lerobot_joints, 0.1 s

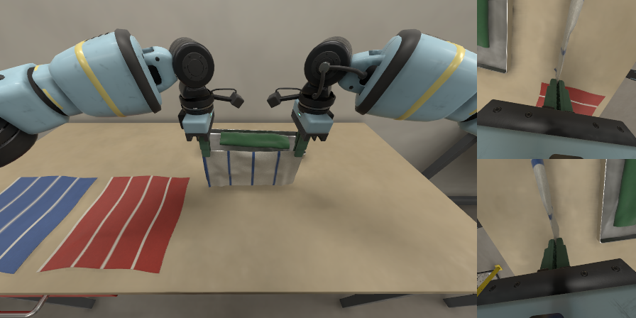R joints 132 33 -90 93 -78 97 -30, 532 -161 1012, 0 0 -100, 100 0 0, 3. L joints 132 22 -90 87 101 -96 -25, 534 86 1011, 0 0 -100, -100 1 0, 3. Torso joints 381. Base. Head 0 43. Camera 207 0 1288, 73 0 -68, 0 -100 0
{"right_j1.pos": 132.4, "right_j2.pos": 33.4, "right_j3.pos": -90.4, "right_j4.pos": 92.8, "right_j5.pos": -78.3, "right_j6.pos": 96.5, "right_j7.pos": -30.1, "right_grip.pos": 3, "left_j1.pos": 131.7, "left_j2.pos": 22.3, "left_j3.pos": -89.7, "left_j4.pos": 87.1, "left_j5.pos": 101.4, "left_j6.pos": -95.9, "left_j7.pos": -25.0, "left_grip.pos": 3, "t1.pos": 380.5, "forward.pos": 0.0, "left.pos": 0.0, "turn_left.pos": 0.0, "pan.pos": 0.0, "tilt.pos": 43.1}

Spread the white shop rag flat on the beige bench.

{"right_j1.pos": 131.6, "right_j2.pos": 30.5, "right_j3.pos": -90.6, "right_j4.pos": 85.5, "right_j5.pos": -79.8, "right_j6.pos": 96.6, "right_j7.pos": -34.6, "right_grip.pos": 5, "left_j1.pos": 130.9, "left_j2.pos": 19.4, "left_j3.pos": -89.7, "left_j4.pos": 79.1, "left_j5.pos": 100.1, "left_j6.pos": -96.4, "left_j7.pos": -30.1, "left_grip.pos": 5, "t1.pos": 380.5, "forward.pos": 0.0, "left.pos": 0.2, "turn_left.pos": 0.0, "pan.pos": 0.0, "tilt.pos": 43.2}
